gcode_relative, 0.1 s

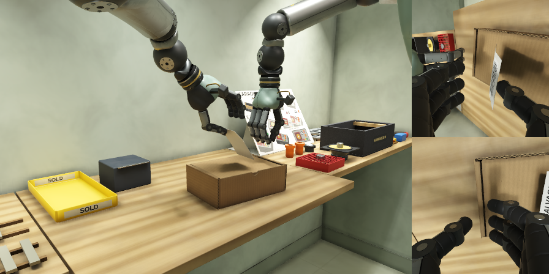R 559 -91 149, 0 0 -100, 6 100 0, 20, tips 0 -20 145, 23 18 146, 0 18 146, -23 18 147. L 553 69 209, -4 -71 -70, 5 70 -72, 40, tips 0 30 145, 23 -28 147, 0 -28 146, -23 -28 146. Base. Camera -64 597 321, 79 -58 -19, -59 -81 0

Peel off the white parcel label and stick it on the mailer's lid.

T1 G91 G1 X0.0 Y0.0 Z0.0 A0.0 B0.0 C0.0 S20.1
T2 G91 G1 X3.3 Y-9.6 Z-2.4 A-0.4 B0.0 C0.0 S39.3
